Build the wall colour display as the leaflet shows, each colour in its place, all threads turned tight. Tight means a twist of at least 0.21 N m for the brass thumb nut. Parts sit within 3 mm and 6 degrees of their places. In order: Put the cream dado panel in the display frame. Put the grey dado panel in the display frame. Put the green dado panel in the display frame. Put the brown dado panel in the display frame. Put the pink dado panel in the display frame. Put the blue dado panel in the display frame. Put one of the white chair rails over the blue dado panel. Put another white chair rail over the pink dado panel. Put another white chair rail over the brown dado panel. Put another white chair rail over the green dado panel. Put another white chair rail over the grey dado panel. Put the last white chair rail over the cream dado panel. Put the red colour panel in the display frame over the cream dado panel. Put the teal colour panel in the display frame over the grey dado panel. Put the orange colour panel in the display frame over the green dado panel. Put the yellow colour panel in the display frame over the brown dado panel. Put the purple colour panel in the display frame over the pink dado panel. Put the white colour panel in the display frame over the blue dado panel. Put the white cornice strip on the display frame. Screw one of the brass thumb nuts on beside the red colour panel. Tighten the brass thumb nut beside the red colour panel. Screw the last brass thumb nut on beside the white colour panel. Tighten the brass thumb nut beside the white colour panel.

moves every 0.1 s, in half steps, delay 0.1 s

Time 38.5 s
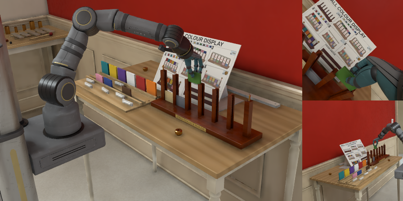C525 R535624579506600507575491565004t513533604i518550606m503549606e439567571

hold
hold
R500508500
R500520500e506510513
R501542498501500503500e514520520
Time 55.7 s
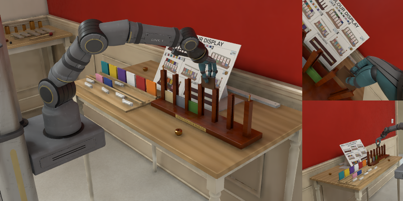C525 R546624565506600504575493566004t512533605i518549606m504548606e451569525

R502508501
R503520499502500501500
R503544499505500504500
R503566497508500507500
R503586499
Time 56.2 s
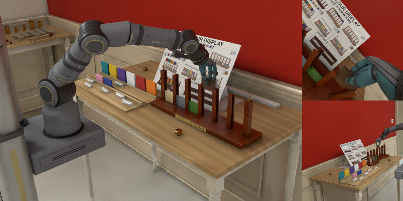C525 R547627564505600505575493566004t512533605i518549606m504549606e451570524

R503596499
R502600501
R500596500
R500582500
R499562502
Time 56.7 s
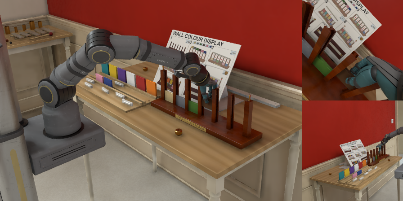C525 R547649564503600507575493566004t512532605i518549606m504548606e458578520

R501540503
R499524502
R500512500
hold
hold
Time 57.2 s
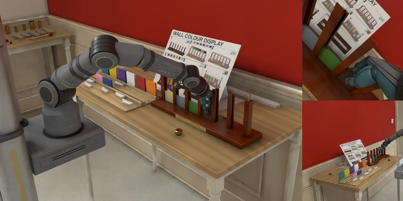C525 R547657564503600507575493566004t512532605i518549606m504548606e459580519

R502504501t500502499i500497499m500497498
Rt500501500i500499500m500499500
R502502501t500499500i500501500m500501500
R500498500i500502500m500502500
R500486500t500499500i500503500m500503500
R500470500t500498500i500503500m500503500
R500440500t500494500i500505500m500505500
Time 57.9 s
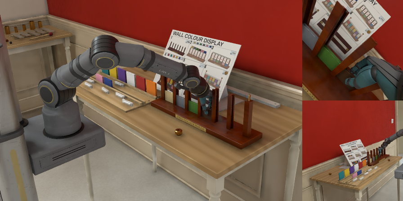C525 R547656564503600507575493566008t512530605i518551606m503550606e459580520

R500410500t500489500i500509500m500510500
R500388500t500485499i500513499m500514499
R499380502
R494394509
R488412521m500502500
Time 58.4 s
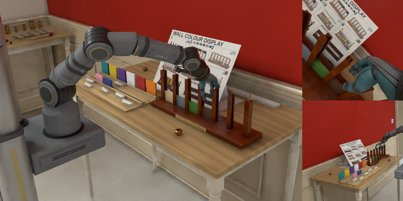C525 R547638564503600507575493565034t512516605i518563605m503563605e454574522

R466432549
R447442576499500502500
R425452604
R410462619497502501500
R401474627
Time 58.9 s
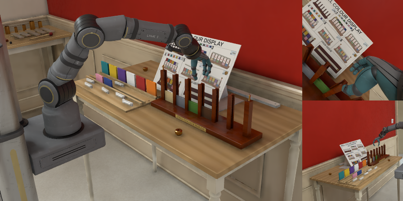C525 R537621578503600507575494565039t512513604i518566605m503566605e443562531

R396482629
R395492626497500501500
R391500625
R389508624497500503500
R386514621
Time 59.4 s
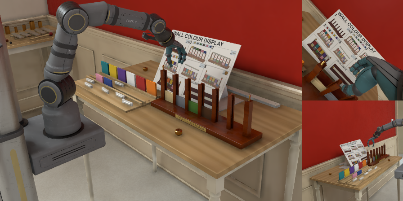C525 R516618603503600505576495565039t512513604i518566605m503566605e432556542

R386520616499502502500
R383524613499502502500
R380530610497502501500
R378534609
R377538606497502501500e518510535
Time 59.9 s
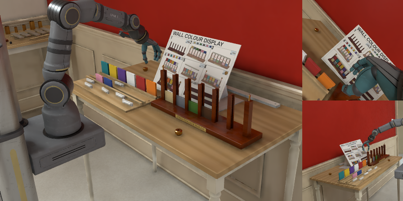C525 R488624631502600503577497564039t512513604i518566605m503566605e425555551

R377540604
R376540602499502502500
R377542600499502502500
R375544599
R378548598499502502500
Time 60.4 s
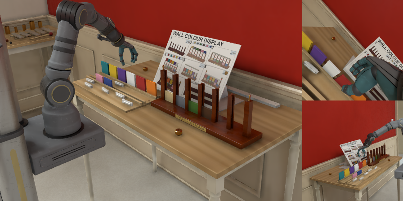C525 R463632651501600501577499563039t512513604i518566605m503566605e430558560

R378550598
R381552595
R394552585500500500500
R410552570
R441544548500500500500e488548558
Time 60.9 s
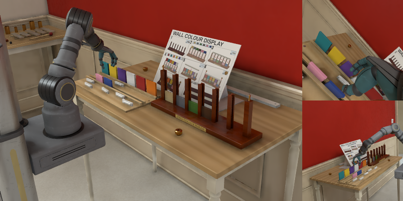C525 R435644674500600500578500563039t512513604i518566605m503566605e429572584

R466536527
R487520510
hold
R500500500
hold
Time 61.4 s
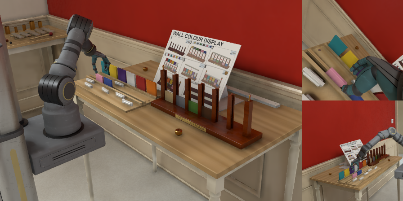C525 R429650679500600500578500562039t512513604i518566605m503566605e428576589

hold
hold
hold
R503498497
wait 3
R499502502t501503500i500498500m500498500
R495506507t501509500i500492500m500492500
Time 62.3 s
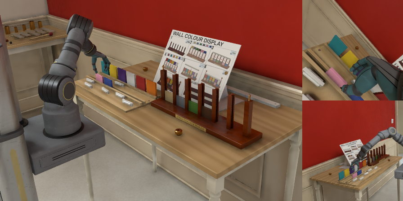C525 R429650679500600500578500563039t512514604i518565605m503565605e428576589

R489518511t501503500i500496500m500496500
R487530516t500505500i500497500m500499500
R488540515t500500501i500499500m500499500
R491544512t500503500i500496500m500496500
R496536505t500504500
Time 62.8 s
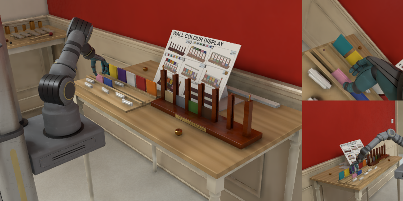C525 R426655682500600500578500563028t513519605i518560605m503561605e427579592

R499524502t500505500i500496500m500496500
R502512501t500501500i500499500m500501500
R503506499t500505499i500497500m500499500
Rt499500500i500501500m500501500
Rt500504499i500498500m500498500
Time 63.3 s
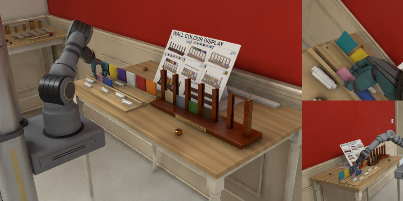C525 R426660683500600500578500563019t513524604i518555605m503557605e426582594

Rt500500501
R501498498499500502500t500504500i500497500m500497500
Ri501497500m500497500
Rt500504500
Rt500505500i500497500m500497500
Ri500497500m500497500
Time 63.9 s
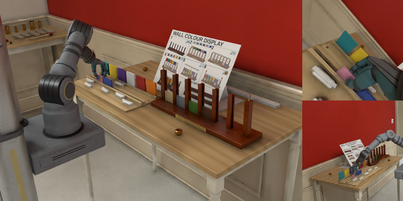C525 R426660683499600500578501563011t513529604i518552605m503553605e427582594

Rt501505499
Rt501504500i500497500m500497501
Rt501506499m500497500
Rt500507499m500496500
Rt500509498i499497500m500495499
hold
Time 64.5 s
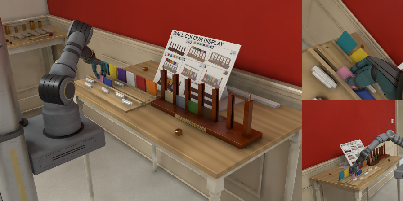C525 R426660683499600500578501563005t513533605i518550606m503550606e426582594

Rt499506498
Rt498503499i499495499
hold
R503498499
R503488499
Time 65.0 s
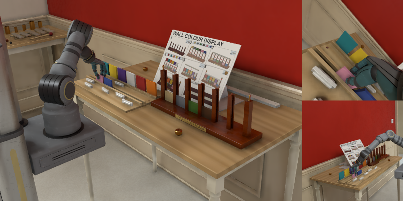C525 R426660683499600500578501563004t512532605i517549606m503549606e426582594

R504478500
R511466500t499503499
R522460500t499502499
R546446497t498501499
R570432491501500498500
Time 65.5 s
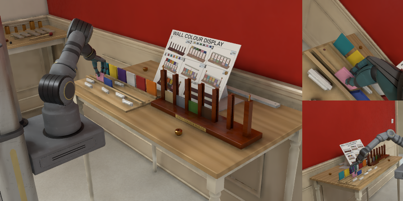C525 R428654683499600500578501563005t511530605i517548606m503548606e428579592

R595418477t498503498i500497499
R610410461499500497500t499506498
R619408443e538454431
R619412431e534454423
R618420418497500497500e524452417
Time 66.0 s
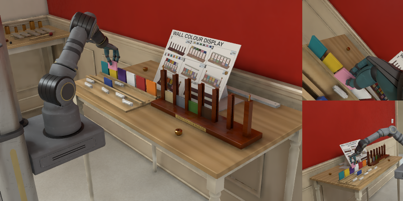C525 R447638677501600500578500563005t510530605i517547606m503548606e433572583

R615426410e512452414
R610432399e501454415
R609440392499500497500e491458415
R605446386497502497500e481462417
R602452381497502497500
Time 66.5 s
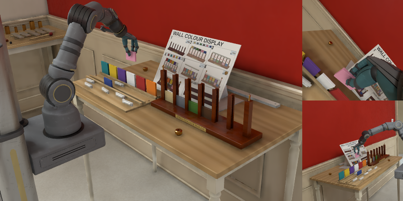C525 R474621655503600499578499563005t510530605i517547606m503548606e435560560

R599458378497500497500
R599464373497500497500
R596470370497500497500
R594472369
R593478367497500497500
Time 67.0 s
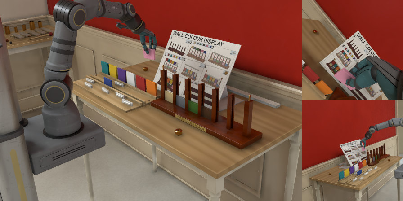C525 R495613628505600497578498562005t510530605i517547606m503548606e427555548

R593482367497500497500
R592488364497500497500
R592490364497500497500
R592494364497500497500
R594498365497500497500e541512460
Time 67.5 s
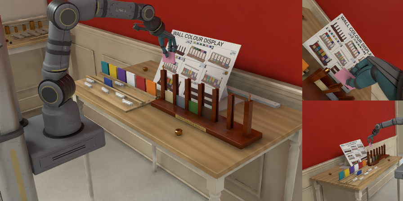C525 R515610599507600496578497562005t510530605i517547606m503548606e426555543

R595502368e551518451
R597504368497500497500e561526444
R598510371
R601514374
R604522382499500497500
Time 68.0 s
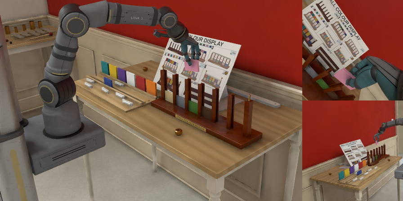C525 R534610573509599494578497563005t510530605i517547606m503548606e437559534

R604526395
R592532418499502497500
R574536443
R546534471
R522530487499500497500
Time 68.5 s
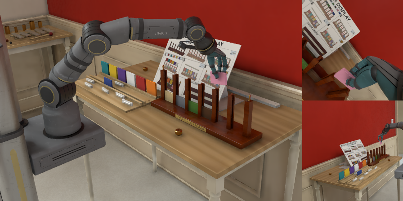C525 R555616551510599494578496562005t510530605i517547606m503548606e454572526

R508518497
hold
hold
hold
hold
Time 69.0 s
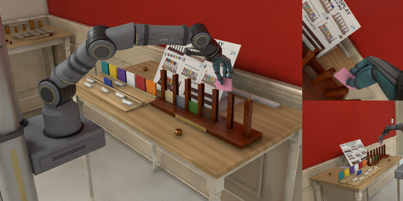C525 R558620550511599493578496562005t510530605i517547606m503548606e456574525

hold
hold
R499500502
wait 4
R500502504502508501500
R503504508504514501500
R503508508504516501500
R502512507
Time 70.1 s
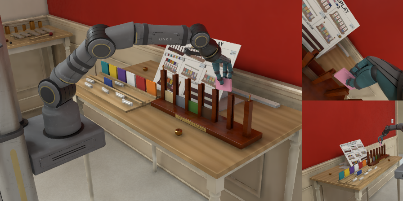C525 R558621551510599494582495557005t510530605i517547606m503548606e456574526

R500512504
R498508506
R497506503502500501500
R500506500507500505500
R504508495512500509500
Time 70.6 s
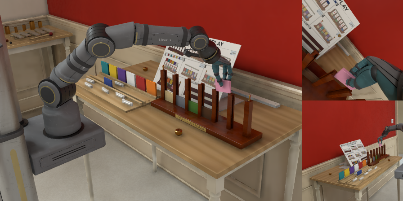C525 R558623551509599496583495556005t510530605i517547606m503548606e456573526

R507510494515500512500
R504508495512500509500
R501504496507500505500
hold
hold
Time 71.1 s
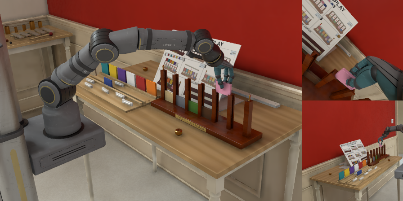C525 R558624550503600503583496555005t510530605i517547606m503548606e459577525

hold
R501508503502500501500
R502520501
R502544501503500503500
R503564499503500503500
R500584500503500503500
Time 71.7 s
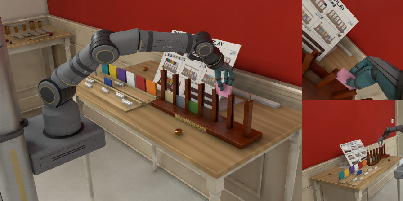C525 R558627551503600504583496555005t510530605i517547606m503548606e459578524

R500596500t501507498
R499600502t502509498i500497499
R500596500t503510497
R500582500
R502564501t503510497
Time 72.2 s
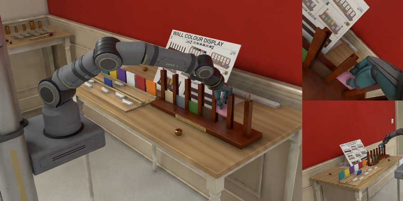C525 R558647550501600505583496555004t510530605i517547606m503548606e462583521

R501540503t503510497
R501524503
R499512502
hold
hold
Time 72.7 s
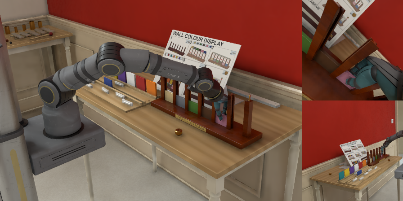C525 R558657550501600505583496555004t511531605i517547606m503548606e464587520

R501502503
hold
Rt501503499i500498499m500498499
Rt500501500i500499500m500499500
R501504503t500499500i500501500m500501500
R502502501i500502500m500502500
R500496500t500499500i500503500m500503500
R500484500t500498500i500503500m500503500
R500468500t501495500i500506500m500505500
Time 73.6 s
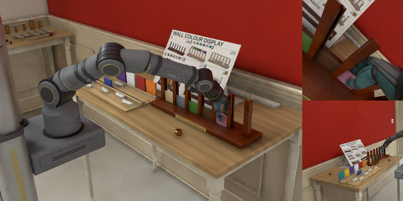C525 R558657551501600505583496555008t511528605i517548606m503550606e464587520

R500440500t501490500i500510500m500509500
R500410500t502486500i500515500m500514500
R500386500t501489499m500512499
R499378502m500507499
R493392508
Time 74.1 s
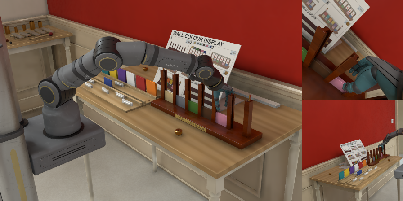C525 R558643550501600505583496555034t512516605i517563606m503563606e462582522

R484412519
R459430544e463454511
R436440570500498500500
R411448594
R399456611497498501500
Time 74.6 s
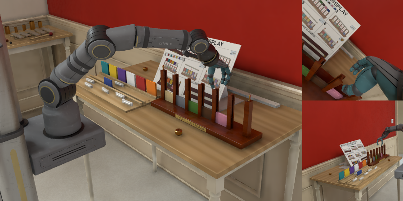C525 R553624557502600505583496555039t512513604i517566606m503566605e455572525

R393468619497498501500
R392476623499496502500
R393484625499496502500
R392490627
R392496627499498502500
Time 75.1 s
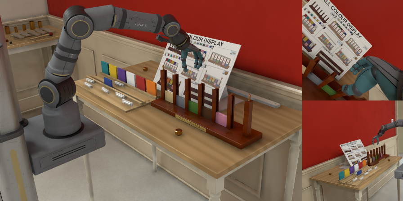C525 R530617582502600504582496557039t512513604i517566606m503566605e437559536

R392502627499498502500
R393510625497496501500
R391516625497496501500
R390524620497496501500
R389528620499496502500
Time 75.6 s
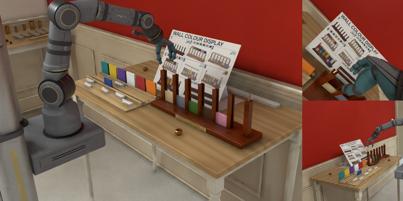C525 R504618612501600502581498559039t512513604i517566606m503566605e424554546

R388536615
R385540612499498502500
R383546607499498502500
R380550603499498502500e534514539
R378554598499496502500
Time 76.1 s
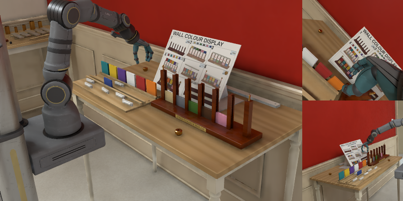C525 R481625635500600501580499561039t512513604i517566606m503566605e425555551

R377558596
R378562592500498500500
R381566584
R392566572500498500500
R411564557
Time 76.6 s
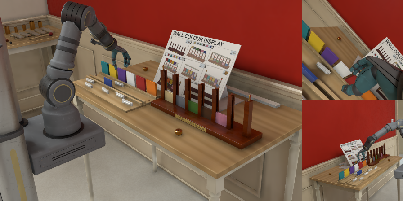C525 R452640657500600500578500562039t512513604i517566606m503566605e432562568

R440554537
R466542521
R486524508
hold
hold
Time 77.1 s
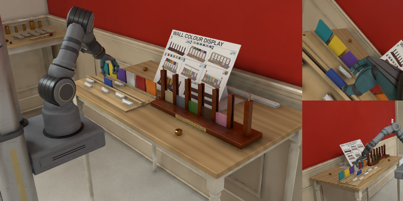C525 R441650664500600500578500563039t512513604i517566606m503566605e432567576

hold
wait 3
R503498497
hold
hold
hold
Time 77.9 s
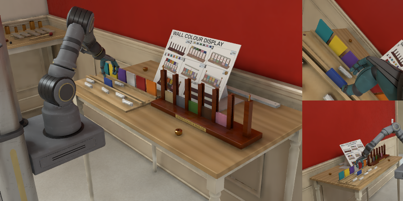C525 R441650664500600500578500563039t512513604i517566606m503566605e432566576

R497502501t501503500i500496499m500498500
R493508506t501509500i500491499m500492500
R489520513t501503500i500496500m500496500e507518520
R487530516t500505500i500498500m500499500
R488540515t499500500i500499500m500499500
R492544510t500503500i500495500m500495500
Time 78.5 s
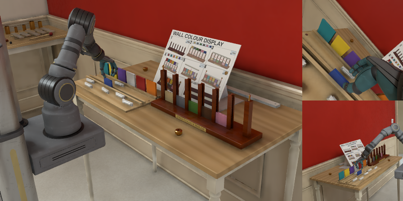C525 R439653666500600500578500563029t513519604i517560605m503561605e433569578

R496538505t500503500m500495500
R499526502500500500500t500504500i500496500m500495500
Rm500497500
Rt500501500m500499500
Rt500505499i500496499m500498499
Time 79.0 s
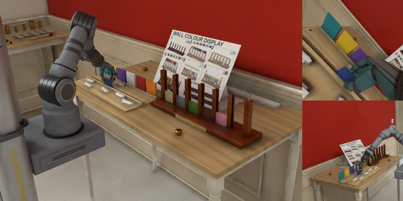C525 R438660667500600500578500562019t513523604i517555605m503555605e433572583

Rt500499500i501500500m501500500
Rt500503500i500498500m500499500
Rt500503500i501497500m500497500
Rt499503501i501497500m499497500
Rt499503501i500497500
R501500498t500503500i500497500m500497500
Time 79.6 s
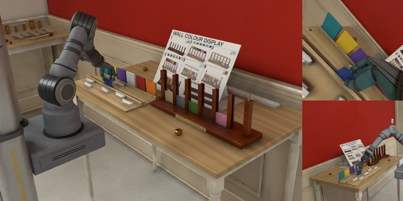C525 R438660667500600500578500563012t512527605i518550605m503552605e433572583

Rt501505500
Rt501506499i500497500m500497500
Ri500497500m500497500
Rt501507499m500497500
Ri499497500m501496500
Rt500508498i499497499m501496499
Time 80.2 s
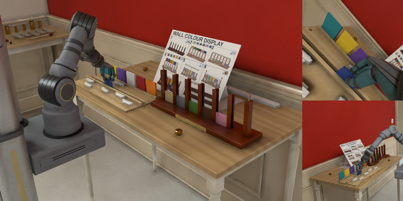C525 R438660667500600500578500563005t513531605i518548606m503548606e433572583

Rt500509497i499496499
Rt500510497
Rt499510497
hold
R502498501
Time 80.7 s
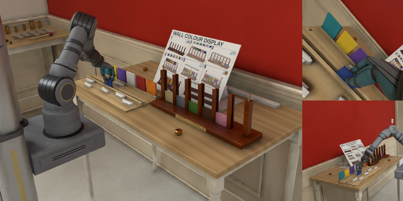C525 R438660667500600500578500563004t512532605i518549606m504548606e433572583

R502488501
R503474499
R510454491
R523440481
R548426465499500497500
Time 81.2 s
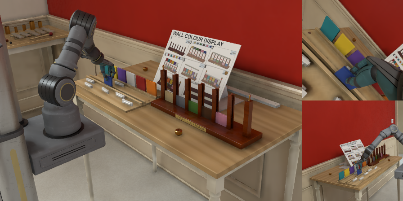C525 R440654666500600500578500562004t512532605i518549606m504549606e433569579

R569416450
R589410436
R602410426499500497500
R608412422
R611416419497500497500
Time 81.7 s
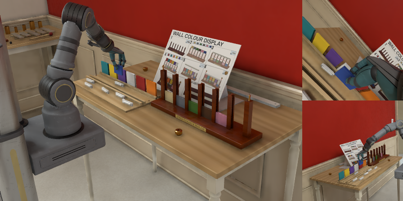C525 R456637654502600500578499563004t512532605i518549606m504549606e431561566

R614420418
R615424414497500497500
R615428410497500497500
R614434407496500494500
R613442403
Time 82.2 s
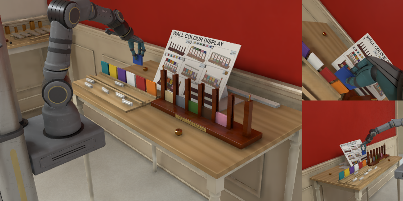C525 R480620636504600498578498563004t512532605i518549606m504549606e424555552

R613450398497500497500
R613458392497500497500
R610466389498500495500
R610474384498500495500e522502476
R607482381498500495500
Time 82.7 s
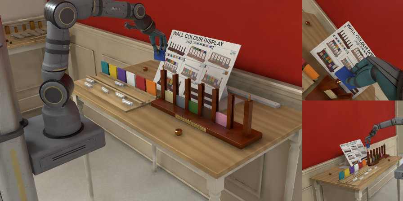C525 R507610611507600496578497563004t512532605i518549606m504549606e423554546

R605488376497500497500
R603494375497500497500
R601500374497500497500
R599504373498500495500
R596508375
